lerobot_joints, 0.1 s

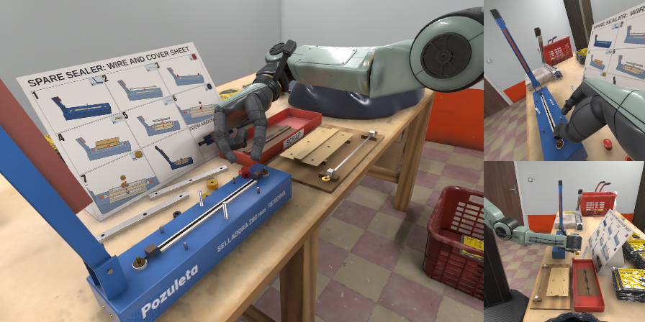R joints -54 41 48 62 -102 -31, 225 558 103, -76 -29 -58, -36 93 0, 11, tips 19 35 149, 20 78 150, 8 52 90, -13 48 80. Torso joints 632. Base. Camera -239 406 352, 83 28 -48, 27 -96 -9
{"j1.pos": -53.9, "j2.pos": 41.1, "j3.pos": 47.5, "j4.pos": 61.6, "j5.pos": -102.1, "j6.pos": -31.0, "grip.pos": 10, "thumb_x.pos": 19.1, "thumb_y.pos": 34.5, "thumb_z.pos": 149.0, "index_x.pos": 20.5, "index_y.pos": 77.6, "index_z.pos": 149.9, "middle_x.pos": 8.2, "middle_y.pos": 52.2, "middle_z.pos": 89.7, "ring_x.pos": -13.2, "ring_y.pos": 48.1, "ring_z.pos": 79.7, "t1.pos": 631.9, "forward.pos": 0.0, "left.pos": 0.0, "turn_left.pos": 0.0}

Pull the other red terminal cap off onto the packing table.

{"j1.pos": -54.0, "j2.pos": 41.2, "j3.pos": 46.9, "j4.pos": 61.5, "j5.pos": -101.8, "j6.pos": -31.4, "grip.pos": 10, "thumb_x.pos": 19.0, "thumb_y.pos": 34.7, "thumb_z.pos": 149.0, "index_x.pos": 20.1, "index_y.pos": 78.3, "index_z.pos": 150.1, "middle_x.pos": 8.2, "middle_y.pos": 52.0, "middle_z.pos": 88.9, "ring_x.pos": -13.2, "ring_y.pos": 48.1, "ring_z.pos": 79.8, "t1.pos": 631.8, "forward.pos": 0.1, "left.pos": 0.0, "turn_left.pos": 0.0}
